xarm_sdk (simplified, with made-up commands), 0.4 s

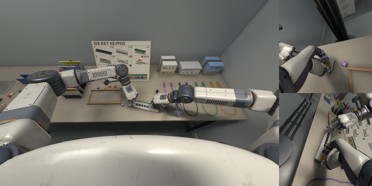R 368 -119 51, 0 -1 -100, 30 95 -1, 21, tips 15 29 124, 24 65 125, 6 65 125, -10 40 63, -22 40 56. L 413 67 50, 0 1 -100, 86 52 0, 22, tips 15 -28 125, 24 -65 125, 6 -65 125, -10 -40 62, -21 -39 57. Base. Head 0 58. Camera 119 0 628, 53 0 -85, 0 -100 0
right.set_servo_cartesian([368.2, -118.8, 50.6, -179.6, 0.1, 162.7])
right.set_gripper_position(189)
right.move_thumb(15.1, 28.7, 124.4)
right.move_index(23.6, 64.8, 125.2)
right.move_middle(6.4, 65.2, 125.0)
right.move_ring(-9.8, 39.6, 63.0)
right.move_little(-21.9, 39.7, 56.1)
left.set_servo_cartesian([413.0, 67.0, 49.8, 180.0, -0.4, 121.1])
left.set_gripper_position(193)
left.move_thumb(15.1, -28.4, 124.6)
left.move_index(24.1, -65.2, 125.0)
left.move_middle(6.5, -65.2, 125.3)
left.move_ring(-10.1, -40.1, 62.5)
left.move_little(-21.2, -38.6, 57.3)
base.move(0.0, 0.0, 0.0)
head.move(0.0, 58.0)

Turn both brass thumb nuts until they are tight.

right.set_servo_cartesian([368.8, -118.5, 50.7, -179.6, -0.3, 190.3])
right.set_gripper_position(192)
right.move_thumb(15.3, 28.7, 124.4)
right.move_index(23.6, 64.2, 125.3)
right.move_middle(6.3, 65.4, 125.0)
right.move_ring(-9.9, 40.3, 65.9)
right.move_little(-21.8, 39.7, 58.5)
left.set_servo_cartesian([412.2, 67.7, 50.4, 179.8, -0.1, 168.1])
left.set_gripper_position(194)
left.move_thumb(15.2, -28.2, 124.6)
left.move_index(24.2, -65.3, 125.0)
left.move_middle(6.4, -64.8, 125.2)
left.move_ring(-10.1, -40.0, 65.2)
left.move_little(-21.1, -39.3, 59.8)
base.move(0.0, 0.2, 0.0)
head.move(0.1, 58.0)
